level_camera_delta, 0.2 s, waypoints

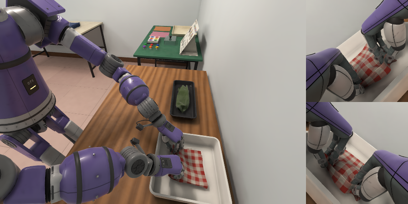R 73 566 245, 17 98 11, 97 -18 13, 0, tips 14 43 123, 20 55 126, 3 55 124, -14 55 122. L 87 567 330, 12 98 -16, -88 18 44, 0, tips 16 -37 124, 19 -52 126, 6 -53 124, -13 -55 123. Base. Camera 1395, 0 66 75, 100 0 0

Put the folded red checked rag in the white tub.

R500500500500500500547t501469502i501526499m501520501r501525500 L500501501500500501549t498526501i503473501m498473501r500479499 B500500500
